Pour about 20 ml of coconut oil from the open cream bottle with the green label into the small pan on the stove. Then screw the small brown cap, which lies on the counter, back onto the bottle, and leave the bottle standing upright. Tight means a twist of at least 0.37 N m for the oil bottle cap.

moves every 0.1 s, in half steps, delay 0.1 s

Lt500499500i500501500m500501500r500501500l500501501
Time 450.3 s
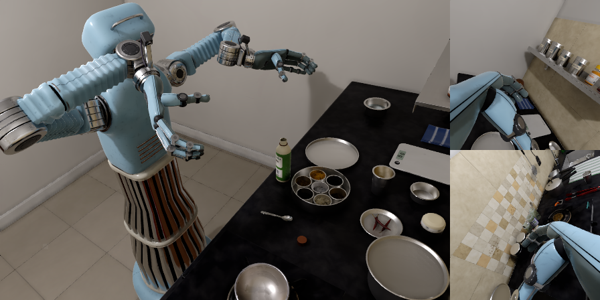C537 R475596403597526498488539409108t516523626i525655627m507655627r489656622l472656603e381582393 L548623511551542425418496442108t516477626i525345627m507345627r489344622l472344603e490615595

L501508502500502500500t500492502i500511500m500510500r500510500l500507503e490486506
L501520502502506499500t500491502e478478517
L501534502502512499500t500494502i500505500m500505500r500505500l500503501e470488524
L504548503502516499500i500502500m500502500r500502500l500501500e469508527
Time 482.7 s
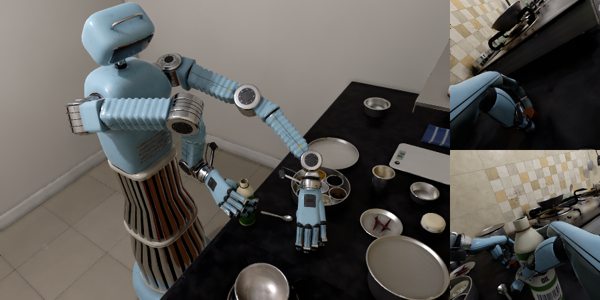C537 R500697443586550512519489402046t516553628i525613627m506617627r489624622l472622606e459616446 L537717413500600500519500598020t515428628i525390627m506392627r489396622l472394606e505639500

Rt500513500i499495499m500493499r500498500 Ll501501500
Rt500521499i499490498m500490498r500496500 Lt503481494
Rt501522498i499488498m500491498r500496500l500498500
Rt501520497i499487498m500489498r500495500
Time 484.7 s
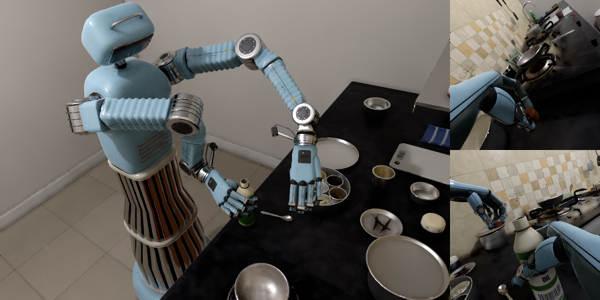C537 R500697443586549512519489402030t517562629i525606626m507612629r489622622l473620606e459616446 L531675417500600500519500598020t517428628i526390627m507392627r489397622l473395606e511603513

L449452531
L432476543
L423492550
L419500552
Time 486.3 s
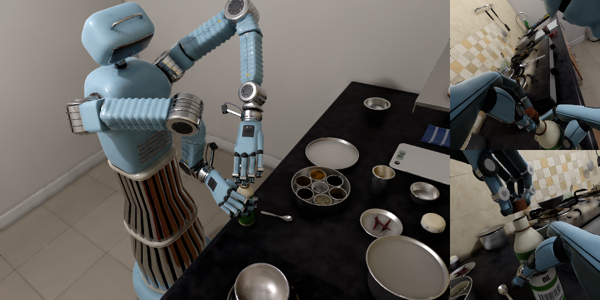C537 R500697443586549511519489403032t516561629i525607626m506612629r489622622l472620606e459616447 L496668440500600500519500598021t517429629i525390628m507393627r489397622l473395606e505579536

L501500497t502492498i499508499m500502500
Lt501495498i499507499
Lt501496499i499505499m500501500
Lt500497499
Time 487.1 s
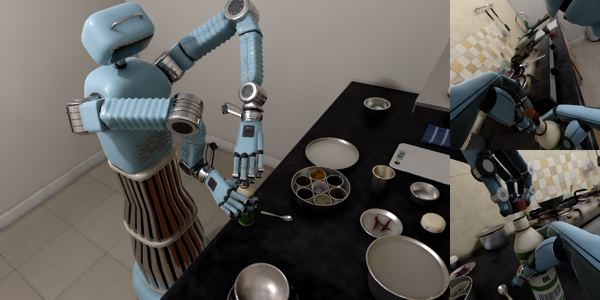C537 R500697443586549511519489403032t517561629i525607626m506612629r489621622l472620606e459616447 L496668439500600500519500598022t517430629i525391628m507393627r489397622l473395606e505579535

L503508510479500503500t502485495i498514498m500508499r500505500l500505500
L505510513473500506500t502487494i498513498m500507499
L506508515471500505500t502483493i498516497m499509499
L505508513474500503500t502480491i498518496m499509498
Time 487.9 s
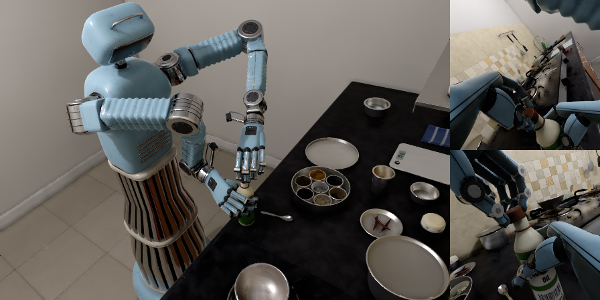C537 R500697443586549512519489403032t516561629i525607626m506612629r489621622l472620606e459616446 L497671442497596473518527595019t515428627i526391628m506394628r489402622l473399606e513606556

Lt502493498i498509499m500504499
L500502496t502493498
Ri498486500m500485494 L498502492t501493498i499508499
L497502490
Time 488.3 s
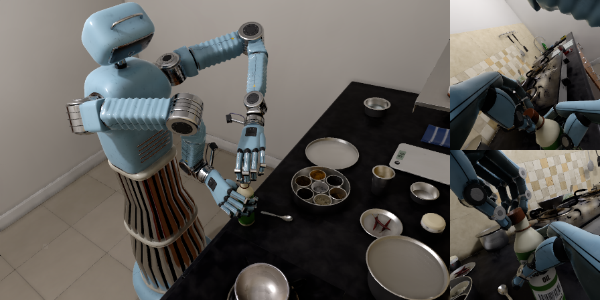C537 R500697443586549512519489403032t516561629i525607626m506612629r489621622l472620606e459616446 L497672442496596472518528594021t517430628i526392628m506394628r489402622l473399606e513608556

R498510501 L499502489506502499500m500503499
L498500488517502497500t500493498
L498500488523500496500i498507499
L499500489525500495500t501493498
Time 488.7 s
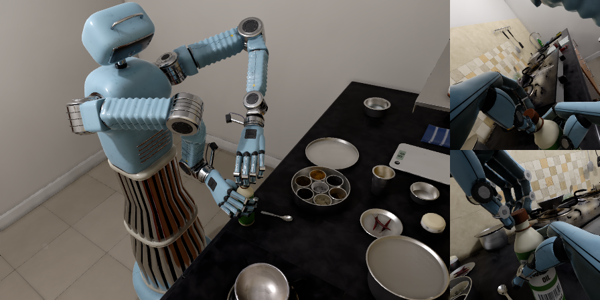C537 R500697442586550511519489403032t517561629i525608627m507612628r489621623l472620606e459616446 L497672440497598480519520596021t516431628i526392628m506395628r489402622l473399606e513602551

L500500496522500494500t501493498i499506499
L502500499518498495500
L503502501512498498500
L503504501506500499500
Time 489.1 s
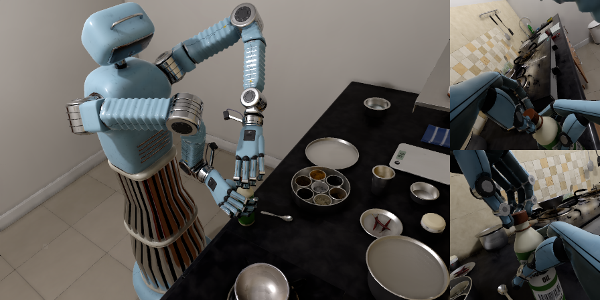C537 R500697443586550511519489403032t517561629i525608627m507612628r489621623l472620606e459616446 L497673440500600495519505598021t516431628i526392628m506395628r489402622l473399606e509587539

L501506502t501494499
L500506500
L502506499
hold
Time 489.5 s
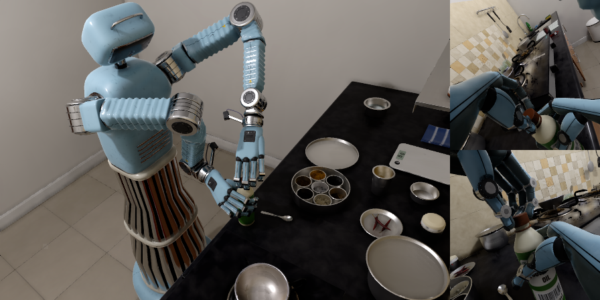C537 R500697443586550511519488403032t517561629i525607627m507612628r489621623l472620606e459616447 L497674440500600496519504598021t516431628i526392628m506395628r489402622l473399606e508585537

hold
L500502500500524500500t501492498i499507499
L500502500500552500500t501485495i498512498m500505499
L504504500500572500500t502478491i497517496m500507498
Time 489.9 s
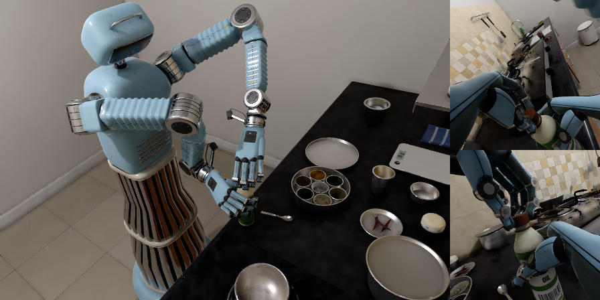C537 R500697443586550511519489403032t517561629i525607627m507612628r489621623l472620606e459616447 L496674440500600496531504595021t516431628i526392628m506395628r489402622l473399606e509587538

L503504501500588500500t503473488i497521494m500510497
L503504501498594501500
L503504501498596501500
L503502501500596500500
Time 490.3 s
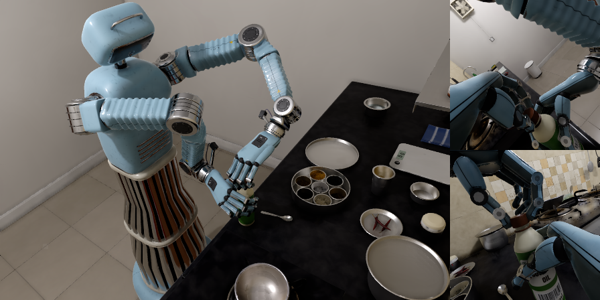C537 R500697443586550511519488403032t517561629i525607627m507612628r489621623l472620606e459616447 L497674440497600496583505555019t515428627i527392628m506394628r489402622l473399606e514601527

L502502499501594497500m500512497
L502504499501588497500
Rm499484493l501496501 L503504501503578496500
L501502502503552496500
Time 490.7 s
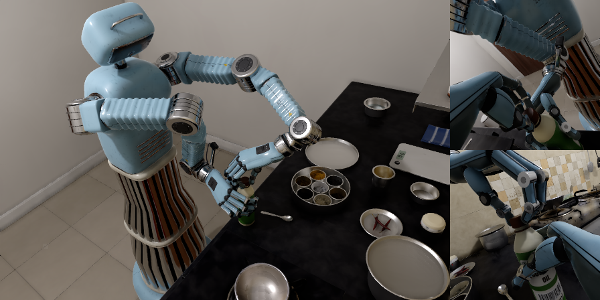C537 R501697443586550511519488403032t517561629i525607627m507612628r489621623l473620606e459616447 L497674440493600497599506490019t514428627i527392628m507393628r489402622l473399606e506614498

hold
Lt506476490
hold
L500500500500500500500
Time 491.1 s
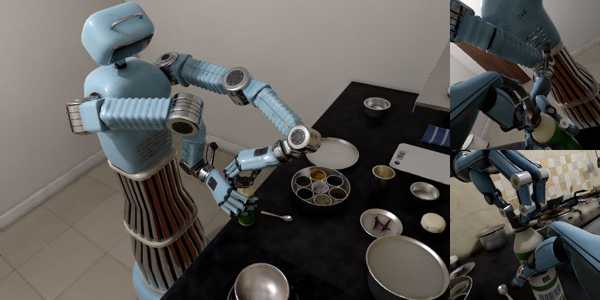C537 R501697443586550511519488403032t516561629i525607627m507612628r489621623l473620606e459616447 L496674440493600498597506475019t514428627i527392628m507393628r489402622l473399606e499619486

hold
L503500501
hold
hold
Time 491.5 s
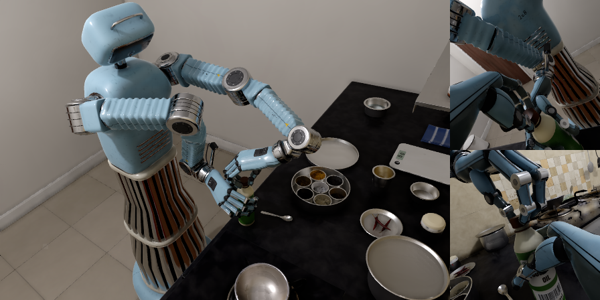C537 R500697443586550511519488403032t516561629i525607627m507612628r489621623l473620606e459616447 L496674440493600498597506475019t515428627i527392628m507394628r489402622l473399606e498619486

Lt507476490i495522494
Lt504486495i497512497m500507498
Lt500499500i500501500m500501500
Lt499502500i501499500m500498500r500498500l500498500
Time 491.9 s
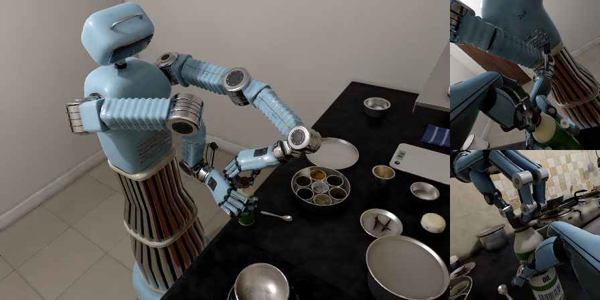C537 R500697443586550511519488403032t516561629i525607627m507612628r489621623l473620606e459616447 L496674439493600498597506475020t516429627i526391628m507394628r489402622l473399606e498619486

Lt499504500i501496500m500495500r500495500l500495500
Lt500505501i500492500m500491500r500488500l500487500
Lt501511499i500488499m500487499r500481500l501484501
Lt502508500i498493499m500488499l500485500
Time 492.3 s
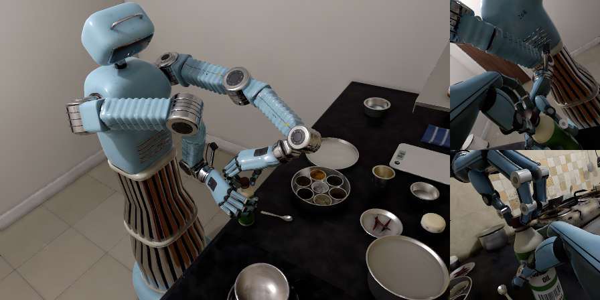C537 R500697443586550511519488403032t517561629i525607627m507612628r489621623l473620606e459616447 L496674440493600498597506475031t515434628i527385628m507387628r489394622l473391607e499619487

Lt501509500i498498499m500496499l500491499
Lt500505501m500501500
Lt500498499
Lt501495498i500501500m500502500
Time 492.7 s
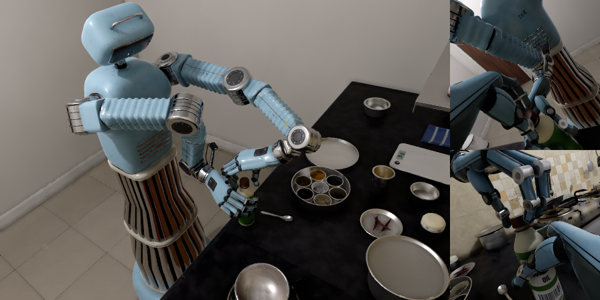C537 R500697443586550511519489403032t517561629i525607627m507612628r489621623l473620606e459616447 L496674440493600498597506475048t515445629i525381627m507380627r489382622l473379606e499619487

hold
hold
hold
hold
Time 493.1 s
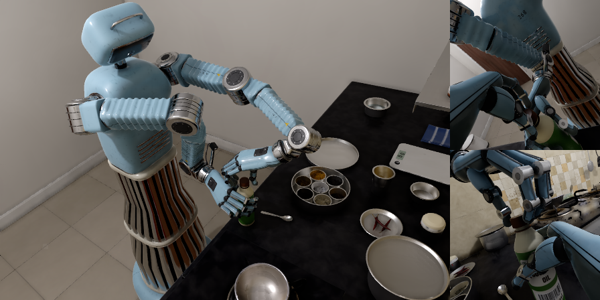C537 R500697442586550511519489403032t517561629i525607627m507612628r489621623l473620606e459616447 L496674440493600498597506475042t516440628i525381627m507382627r489381622l473379606e499619487

hold
Ri499486500l500497500
hold
L502502499501488497500
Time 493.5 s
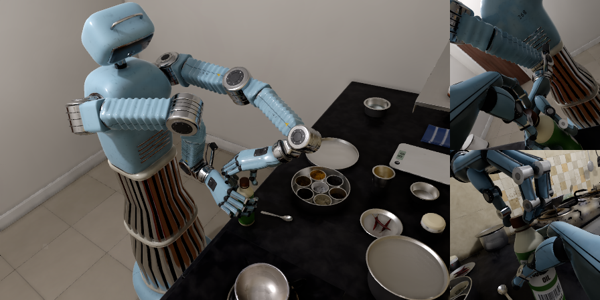C537 R500697443586550511519489403032t517561629i525608627m507612628r489621623l472620606e459616447 L496674440493600498597506475042t516440628i525381627m507382627r489381622l473379606e499619487

L503502501502464495500
L502498503501444497500
L502498503500428500500
L501498502500418500500
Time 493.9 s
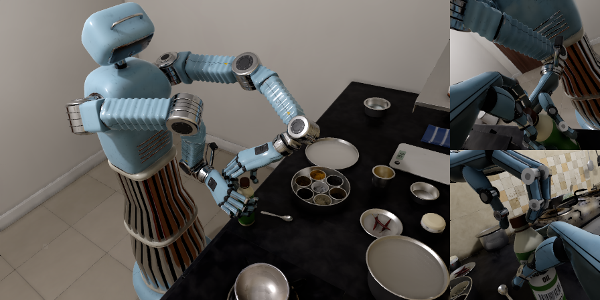C537 R500697443586549512519489403033t517561629i525608627m507612628r489621623l472620606e459616446 L497674440497600498600503505042t516440628i525381627m507382627r489381622l473379606e507613499

L499498503500412500500e531444632
L499498503500410500500
L498498501500410500500
L497498499500410500500
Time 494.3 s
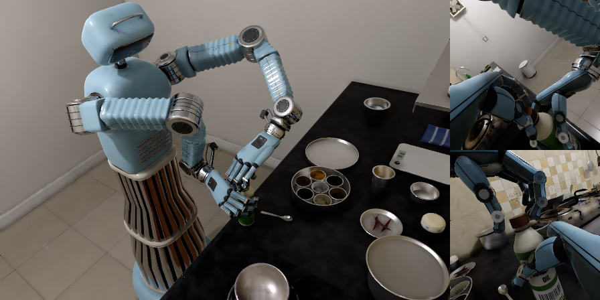C537 R500697443586549511519489403033t517561629i525608627m507612628r489621623l472620606e459616446 L497675440501600499569500572042t516440628i525381627m507382627r489381622l473379606e513598531

L497498499500410500500
L496498497501410502500
L496498497501410502500
L497498499501412502500
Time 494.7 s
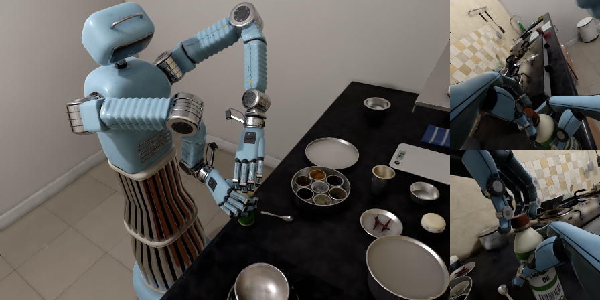C537 R500697443586549511519489403033t517561629i525608627m507612628r489621623l472620606e459616446 L496674440500600500516500599042t516440628i525381627m507382627r489381622l473379606e508585536

L504498503502434499500
L505500504501470497500
hold
L503502501502500499500
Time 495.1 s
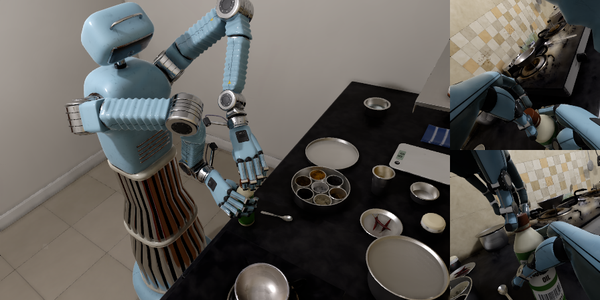C537 R500697443586549512519489403032t517561629i525608627m507612628r489621623l472620606e459616447 L496674440500600500477500597042t516440628i525381627m507382627r489381622l473379606e500572525

hold
Li500501500m500501500r500501500l500502500
L499500498501500502500t500496499i500505500m500505500r500505500l500505500
L499500494l500505500
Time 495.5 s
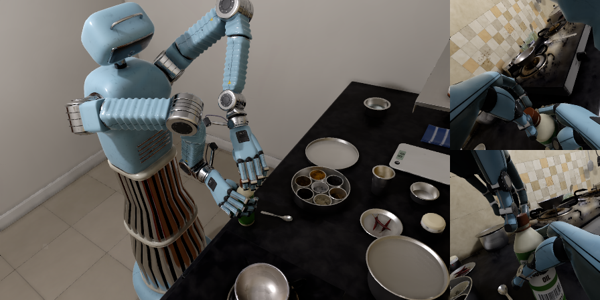C537 R500697443586549511519489403032t517561629i525608627m507612628r489621623l472620606e459616446 L496674441500600501477499597042t516440628i525382627m507382627r489382622l473380606e499572525

L499500494499500503500t500496499i500505500m500505500r500505500l500505500
Rt501526494m499484492r501495499l501496501 Lt500495499i500505500m500505500r500505500l500505500
Lt500495501i500505500m500505500r500505500l500505500
Lt500501500i500505500m500505500r500505500l500505500
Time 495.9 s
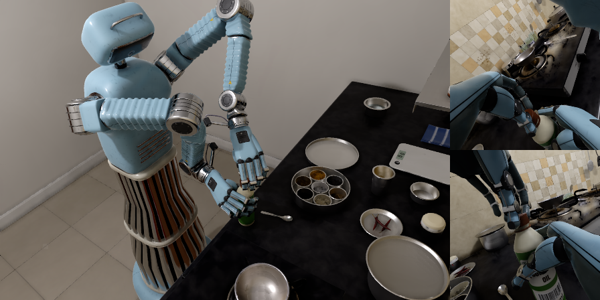C537 R500697443586549511519489403033t517560628i525608627m507612628r489621622l473620606e459616446 L496674440499600500477499597028t516434627i525389627m507390627r489389622l473387606e499572525

Lt500502500i500505500m500505500r500505500l500505500
Li499500500m500501500r500505500l500505500
Lt500486498i499504499m500501499
Lt501477496i499509498m500503499
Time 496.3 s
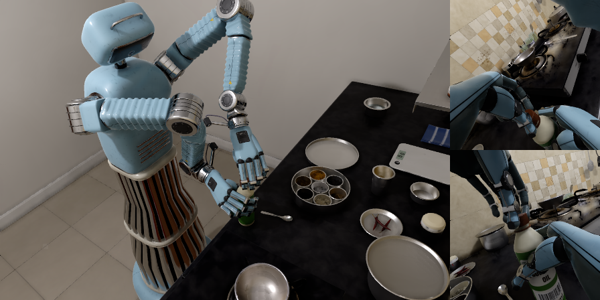C537 R500697443586549511519489403033t517560628i526608627m507612628r490621622l473620606e459616447 L496674440499600500477499597027t516436627i525391627m507392627r489395622l473393606e500572525

Lt502472494i499514497m500506498
Lt502477494m499508498
L503500496500516500500i498516496m499510497
L500500496500540500500
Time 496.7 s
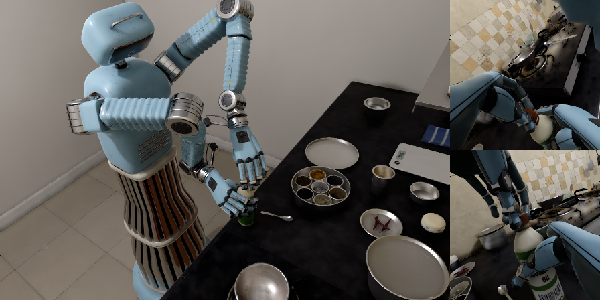C537 R500697442586550512519489402033t517560628i525608627m507612628r489621622l473620607e459616446 L496674440499600500479499598020t516427628i526391627m506390627r489396622l473393606e500572525

Rl501497500 L500500496498564501500
L503500496498584501500
L506500499498594501500
L506500499498596501500
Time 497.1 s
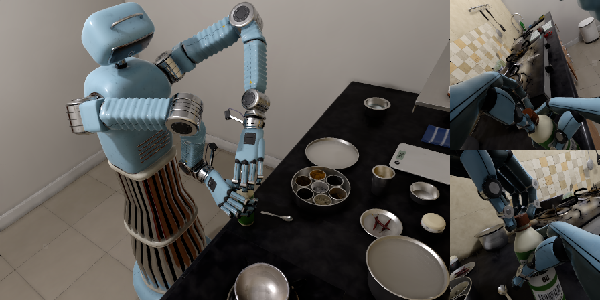C537 R500697442586549512520490402033t517560628i525608627m507612628r489621622l473620606e459616446 L496674440499600501532499595020t515428628i526392627m506391627r489396622l473393606e508585535

L503500498498594501500
L501500497498594501500
L501500497498596501500
L503500496498596501500
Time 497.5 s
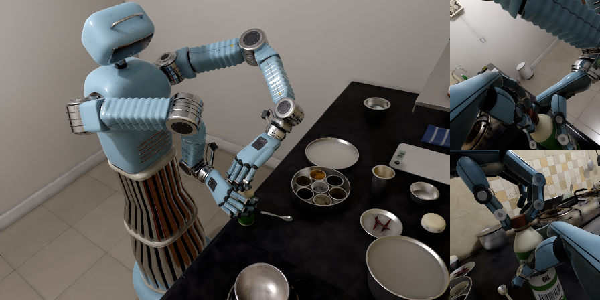C537 R500697442586550512519489402033t517560628i526608627m507612628r489621622l473620606e459616446 L497675440499600501587501550020t515428628i526392627m506391627r489396622l473393606e514604524

L500500496499594498500
L500502496499590498500
L498500497501564497500
L498500497501528497500
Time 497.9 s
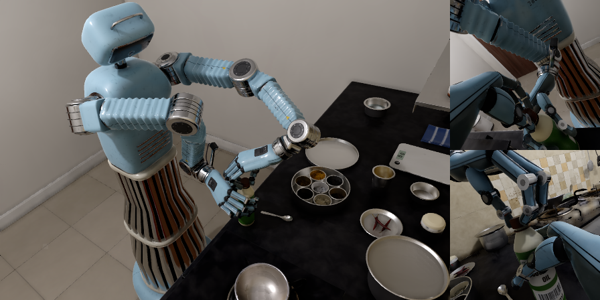C537 R500697442586549511519489402033t517560628i526608627m507612628r489621622l473620606e459616446 L497675439497600500599503484020t516428628i526392627m506391627r489396622l473393606e504616494

hold
hold
Lt502482494i498514497m500509498
Lt501490497i499507499m500504499
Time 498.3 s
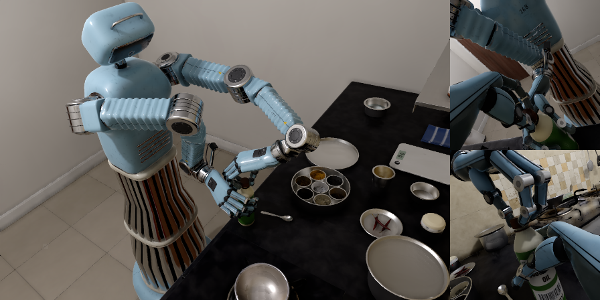C537 R500697442586549511519489402033t517560628i526608627m507612628r489621622l473620606e459616446 L496675439498600500597502478020t516428628i526392627m506391627r489396622l473393606e500618488

Lt500501500i500500501m500500501
Lt500501498i500498500m500498500r500497500l500497500
Lt500506499i500496500m500495500r500495500l500495500
Lt500510499i500491500m500490500r500486500l500485500
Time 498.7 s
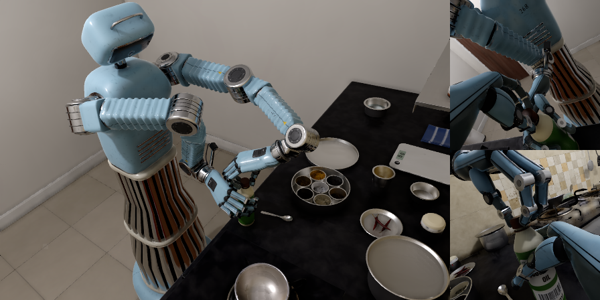C537 R500697442586549512519489403033t517560628i526608627m507612628r489621622l473620606e459616446 L496675439498600500597502478024t516430628i526389627m506390627r489394622l473392606e500618488

Lt501507499i499490500
L500500500t501505501i499493500m500496500l500491500
Lt501500501i499499500
Lt500501500
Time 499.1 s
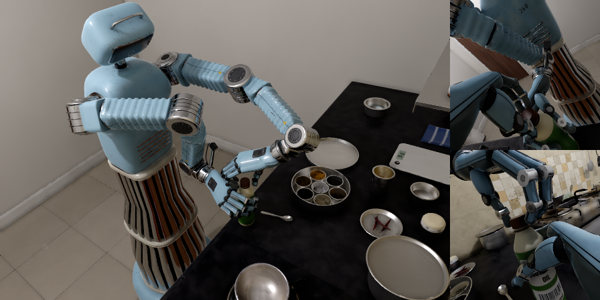C537 R500697442586549511519489403033t517560628i526608627m507612628r489621622l473620606e459616446 L497675439499600500597501478043t516440629i525380627m506381627r489382622l472379606e500618488

Lt500499498
Lt500501499i500501500
Lm501500500
hold
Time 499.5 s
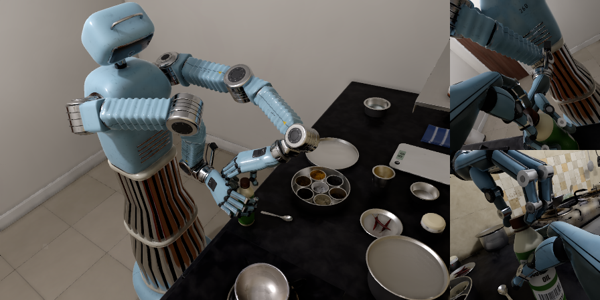C537 R500697442586549511519489403033t517560628i526608627m507612628r489621622l473620606e459616447 L497675439499600500597501478042t516440628i525381627m506382627r489381622l472378606e500618488

hold
hold
hold
hold
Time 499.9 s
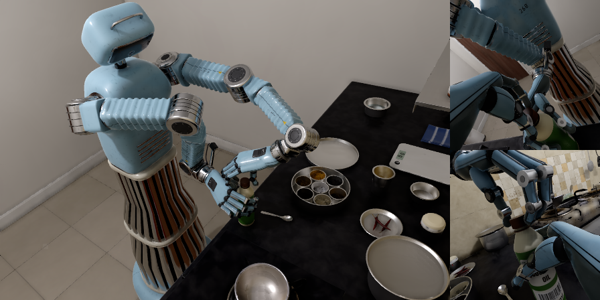C537 R500697442586549511519489403033t517560628i526608627m507612628r489621622l473620606e459616447 L497675439499600500597501478042t516440628i525382627m507382627r489381622l472378606e500618488

hold
L502500499502478499500
L503500501501444497500e556458588
L502498503499424498500
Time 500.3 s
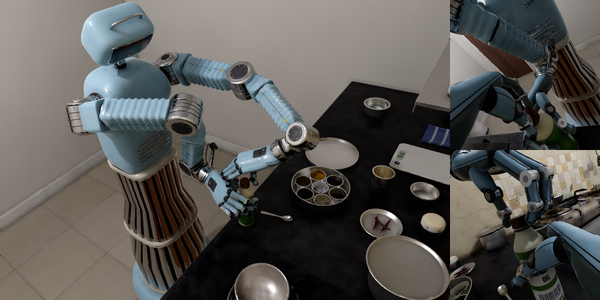C537 R500697442586549512519489403033t517560628i526608627m507612628r489621622l473620606e459616447 L497675439500600501599500490042t516440628i525382627m507382627r489381622l472378606e502617491

L500496504498416501500
L499498503499412503500
L500498500498412501500
L500498500498412501500e503444604
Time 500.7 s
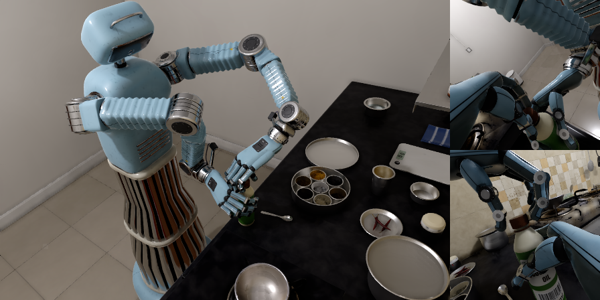C537 R500697443586549511519489403033t517560628i526608627m507612628r489621622l473620606e459616447 L497675439500600502586499552042t516440628i525382627m507382627r489381622l472378606e513606518

L498498501498412501500
L498500501498414501500
L497498499498414501500
L495498498498414501500
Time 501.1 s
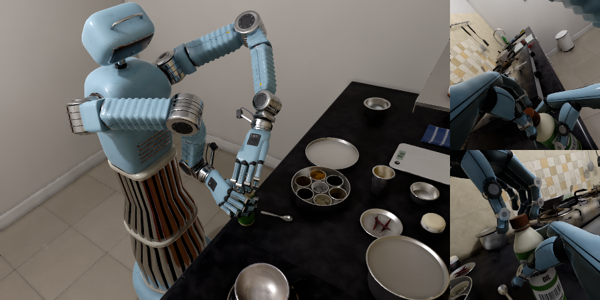C537 R500697443586549511519489403033t517560628i526608627m507612628r489621622l473620606e459616447 L497675439500600501535499593042t516440628i525382627m507382627r489381622l472378606e511592535

L497498499500414500500
L504500503502432499500
L505500504501468497500
hold
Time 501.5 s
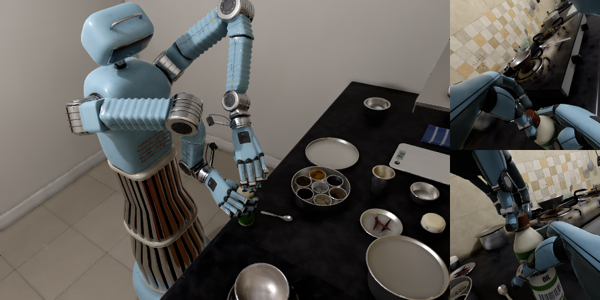C537 R500697442586549511519489403033t517560628i526608627m507612628r489621622l473620606e459616447 L496674439499600500481500598042t516440628i525382627m507382627r489381622l472378606e500572525

L503502501502500499500
hold
hold
Lt500496499i500505500m500505500r500505500l500505500
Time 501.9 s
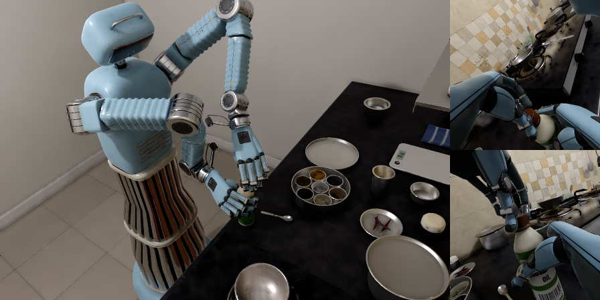C537 R500697442586549511519489403033t517560628i526608627m507612628r489621622l473620606e459616447 L497675440499600500481499598042t516440628i525382627m507382627r489381622l472378606e499572524

L498500501501500502500
Lt500496499i500505500m500505500r500505500l500505500
Lt500495499i500505500m500505500r500505500l500505500
Lt500495501i500505500m500505500r500505500l500505500
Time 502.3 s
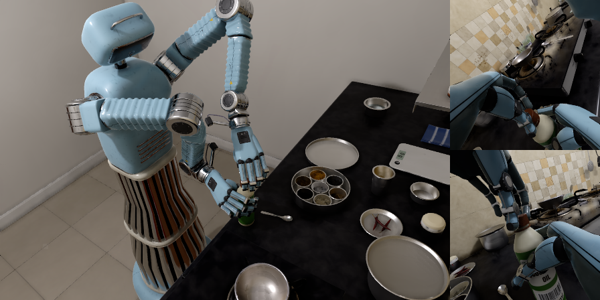C537 R500697443586549511519489403033t517560628i526608627m507612628r489621622l473620606e459616447 L496675440499600501481499598032t516435627i525387627m507387627r489387622l472384606e499572524

Lt500495502i500505500m500505500r500505500l500505500
Lt500501500i500501500m500505500r500505500l500505500
Ri497484499m499483491r500495500l502497501 Lt500499499m499500500r500505500l500505500
Lt500490497i499505499m500502499
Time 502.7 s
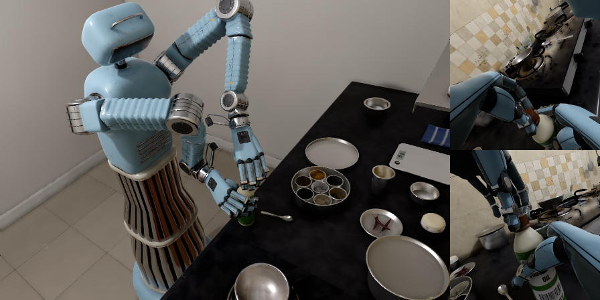C537 R500697443586549511519489403033t517560628i526608627m507612628r489621622l473621606e459616447 L496674440499600501481499598026t516434628i525390628m507392627r489394622l472391606e499572524

Lt501480496i499510498m500503499
Li499511498m500505499
L501500497498504501500
L501500497498524501500t501483495i498513497m500507498
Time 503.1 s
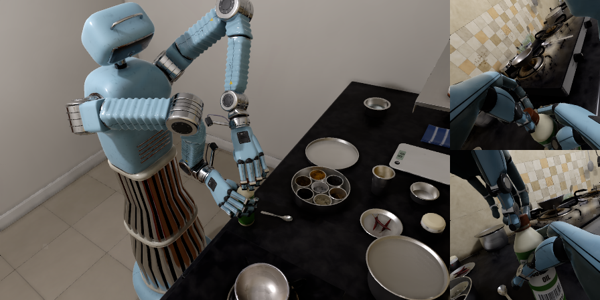C537 R500697442586550511519489403033t517560628i525608627m507612628r489621623l473620607e459616446 L496675440499600501481499598021t516428628i525390627m507391627r489395623l472393606e499572524

L501500497500546500500t502481494i498515497m500508498
L501500497498568501500t503479493i498516496
L501500497498582501500m499509498l500501500
L505500502498582501500t504478492
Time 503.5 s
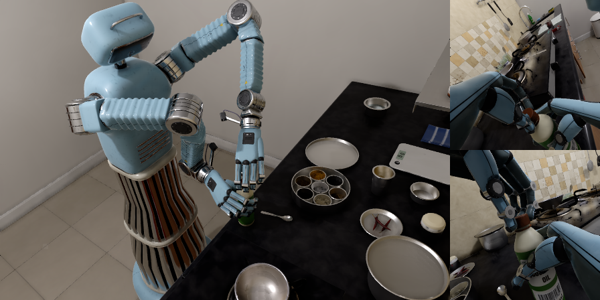C537 R500697442586549512519489403033t517560628i524608627m507612628r489621623l473620607e459616446 L496675439499600501522499598021t515428628i525391627m507391627r489395622l472393606e507582533

L505500502498578501500
L502500499498572501500
L499500498498564501500
L497500499499558503500
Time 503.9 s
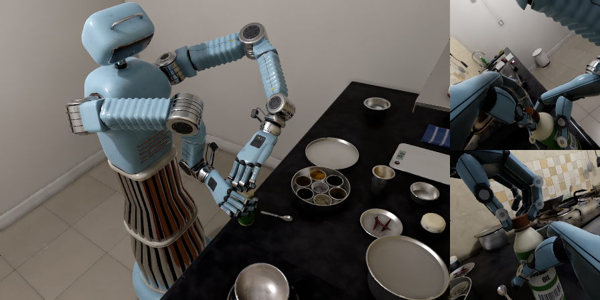C537 R500697442586550511519489402033t517560628i525608627m507612628r489621623l473620607e459616447 L497675439499600500575501566019t520427628i525389627m505392627r489395622l472394606e514603529

L497500499501556502500t498481493i498519496m501507498
Rl501498500 L497500499502554499500
L497500499502552499500
L498500501502548499500t494480492
